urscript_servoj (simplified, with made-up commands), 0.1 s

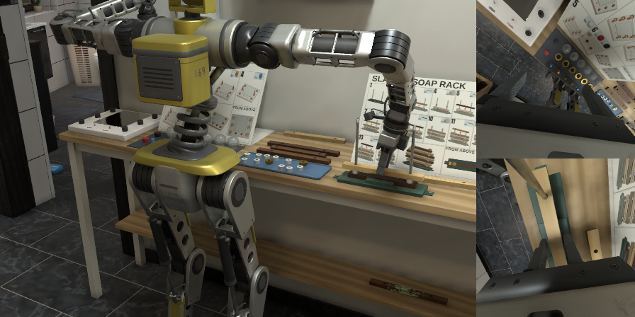R joints 30 93 -68 100 -79 52 -90, 286 -463 55, 0 21 -98, 100 -1 0, 32. L joints 109 88 -90 120 -80 106 -117, 320 380 315, 0 0 -100, 48 -88 0, 110. Torso joints 460. Base. Camera -1189 -851 670, 80 47 -36, 50 -87 -4
right: servoj([0.5319, 1.6282, -1.1873, 1.7432, -1.3785, 0.9010, -1.5697])
right: rq_move(181)
left: servoj([1.8969, 1.5297, -1.5764, 2.0999, -1.3908, 1.8423, -2.0481])
left: rq_move(0)
set_torso([0.460])
set_base([0.000, 0.000, 0.0000])

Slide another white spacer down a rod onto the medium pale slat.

right: servoj([0.5327, 1.6301, -1.1866, 1.7407, -1.3681, 0.9027, -1.5781])
right: rq_move(167)
set_base([0.000, 0.000, -0.0001])
